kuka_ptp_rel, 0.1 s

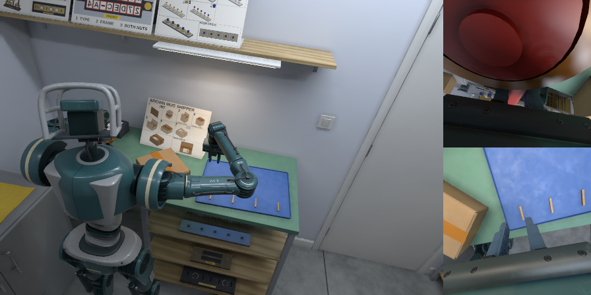R joints 82 75 -70 113 86 -93 37, 432 -357 233, 19 0 -98, 0 -100 0, 30. L joints 78 33 -92 47 106 -112 34, 475 296 93, -62 -13 -78, 28 -96 -6, 22. Torso joints 507. Base. Camera -639 -510 1104, 80 9 -59, 18 -98 10

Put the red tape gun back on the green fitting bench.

L: PTP_REL {A1 -0.79, A2 0.53, A3 -0.38, A4 0.77, A5 -3.03, A6 2.94, A7 -6.24}
L: GRIP(0.0)
